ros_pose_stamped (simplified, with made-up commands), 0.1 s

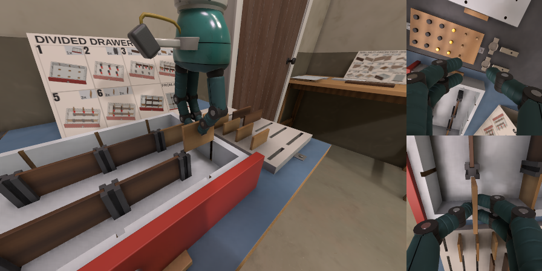R 374 -148 88, 5 0 -100, 98 17 5, 0, tips 0 -8 145, 12 9 146, -12 8 147. L 393 366 234, 0 -1 -100, 91 41 0, 31, tips 0 25 145, 12 -23 147, -12 -23 147. Base. Head -30 30. Camera 186 -46 190, 75 -44 -50, -50 -86 0
right_pose: {position: {x: 0.3741, y: -0.1479, z: 0.0876}, orientation: {x: 0.643, y: 0.765, z: 0.014, w: 0.018}}
right_gripper: {position: 0.0000}
right_thumb: {thumb_x: 0.0000, thumb_y: -0.0082, thumb_z: 0.1448}
right_index: {index_x: 0.0115, index_y: 0.0092, index_z: 0.1460}
right_middle: {middle_x: -0.0115, middle_y: 0.0084, middle_z: 0.1465}
left_pose: {position: {x: 0.3926, y: 0.3664, z: 0.2343}, orientation: {x: 0.544, y: 0.839, z: -0.003, w: 0.002}}
left_gripper: {position: 0.0307}
left_thumb: {thumb_x: 0.0000, thumb_y: 0.0246, thumb_z: 0.1454}
left_index: {index_x: 0.0115, index_y: -0.0233, index_z: 0.1468}
left_middle: {middle_x: -0.0115, middle_y: -0.0230, middle_z: 0.1467}
base: {forward: 0.0000, left: 0.0000, turn_left: 0.000}
head: {pan: -0.528, tilt: 0.524}

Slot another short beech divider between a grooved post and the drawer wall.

right_pose: {position: {x: 0.3741, y: -0.1479, z: 0.0856}, orientation: {x: 0.643, y: 0.765, z: 0.015, w: 0.018}}
right_thumb: {thumb_x: 0.0000, thumb_y: 0.0131, thumb_z: 0.1319}
right_index: {index_x: 0.0115, index_y: -0.0080, index_z: 0.1376}
right_middle: {middle_x: -0.0115, middle_y: -0.0099, middle_z: 0.1373}
left_gripper: {position: 0.0311}
left_thumb: {thumb_x: 0.0000, thumb_y: 0.0251, thumb_z: 0.1454}
left_index: {index_x: 0.0115, index_y: -0.0243, index_z: 0.1468}
left_middle: {middle_x: -0.0115, middle_y: -0.0240, middle_z: 0.1466}
base: {forward: 0.0001, left: -0.0001, turn_left: 0.000}
head: {pan: -0.526, tilt: 0.524}
